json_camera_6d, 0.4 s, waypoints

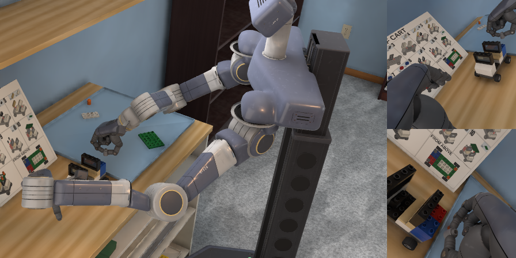R -284 79 1693, -13 83 55, -93 -29 21, 4, tips 18 33 106, 18 59 108, 7 45 63, -10 43 56, -22 42 51. L -371 182 1379, 2 62 78, 42 71 -57, 96, tips 15 12 123, 21 -106 124, 4 -106 125, -13 -107 122, -28 -104 102. Base. Camera 1098, 11 -84 -53
{"right": {"position": [-0.284, 0.079, 1.693], "rotation": [-0.331, 0.482, -0.811, -0.934, -0.289, 0.210], "gripper": 0.004, "thumb": [0.018, 0.033, 0.106], "index": [0.018, 0.059, 0.108], "middle": [0.007, 0.045, 0.063], "ring": [-0.010, 0.043, 0.056], "little": [-0.022, 0.042, 0.051]}, "left": {"position": [-0.371, 0.182, 1.379], "rotation": [0.907, -0.342, 0.246, 0.421, 0.705, -0.571], "gripper": 0.096, "thumb": [0.015, 0.012, 0.123], "index": [0.021, -0.106, 0.124], "middle": [0.004, -0.106, 0.125], "ring": [-0.013, -0.107, 0.122], "little": [-0.028, -0.104, 0.102]}, "base": [0.000, 0.000, 0.000]}

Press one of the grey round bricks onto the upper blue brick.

{"right": {"position": [-0.291, 0.098, 1.676], "rotation": [-0.314, 0.480, -0.819, -0.939, -0.282, 0.196], "gripper": 0.000, "thumb": [0.018, 0.039, 0.104], "index": [0.019, 0.052, 0.105], "middle": [0.007, 0.044, 0.063], "ring": [-0.010, 0.043, 0.056], "little": [-0.022, 0.042, 0.051]}, "left": {"position": [-0.371, 0.182, 1.379], "rotation": [0.907, -0.342, 0.246, 0.421, 0.705, -0.571], "gripper": 0.096, "thumb": [0.015, 0.012, 0.123], "index": [0.021, -0.106, 0.124], "middle": [0.004, -0.106, 0.125], "ring": [-0.013, -0.107, 0.122], "little": [-0.028, -0.104, 0.102]}, "base": [0.000, 0.000, 0.000]}
